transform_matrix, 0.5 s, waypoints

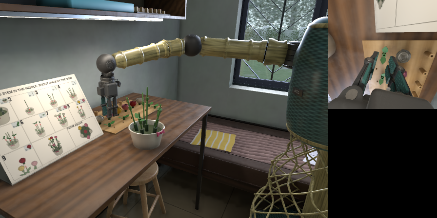R 968 -234 83, -1 1 -100, 61 -79 -1, 31. Camera 839 855 493, -11 -93 -34, -99 11 2
matrix: 0.790 0.613 -0.013 0.968 0.614 -0.790 0.006 -0.234 -0.007 -0.012 -1.000 0.083; gripper: 0.031

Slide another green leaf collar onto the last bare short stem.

matrix: 0.773 0.634 -0.005 0.974 0.634 -0.773 0.001 -0.237 -0.003 -0.004 -1.000 0.077
